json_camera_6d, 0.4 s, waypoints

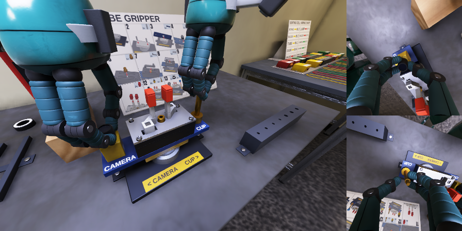R 56 -53 227, 0 82 57, -66 43 -62, 12, tips 0 -15 145, 12 15 147, -12 13 146. L -99 21 174, 0 83 56, 6 -55 83, 10, tips 0 14 145, 12 -13 146, -12 -13 145. Base. Head 0 38. Camera 237, 0 -79 -61
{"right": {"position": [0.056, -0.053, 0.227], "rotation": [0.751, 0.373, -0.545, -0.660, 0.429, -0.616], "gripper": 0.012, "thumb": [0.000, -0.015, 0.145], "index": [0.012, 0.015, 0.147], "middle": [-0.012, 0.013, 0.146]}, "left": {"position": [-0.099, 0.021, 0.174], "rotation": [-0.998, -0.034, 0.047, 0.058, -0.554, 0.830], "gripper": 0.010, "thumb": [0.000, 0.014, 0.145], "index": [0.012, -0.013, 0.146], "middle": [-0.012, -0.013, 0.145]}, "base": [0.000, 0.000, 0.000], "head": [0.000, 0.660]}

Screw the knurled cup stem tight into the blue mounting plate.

{"right": {"position": [0.050, -0.054, 0.228], "rotation": [0.979, -0.151, 0.138, 0.200, 0.564, -0.801], "gripper": 0.012, "thumb": [0.000, -0.015, 0.145], "index": [0.012, 0.015, 0.147], "middle": [-0.012, 0.013, 0.147]}, "left": {"position": [-0.099, 0.022, 0.174], "rotation": [-0.998, -0.034, 0.047, 0.058, -0.553, 0.831], "gripper": 0.000, "thumb": [0.000, -0.011, 0.131], "index": [0.012, 0.009, 0.135], "middle": [-0.012, 0.009, 0.133]}, "base": [0.000, 0.000, 0.000], "head": [0.002, 0.660]}
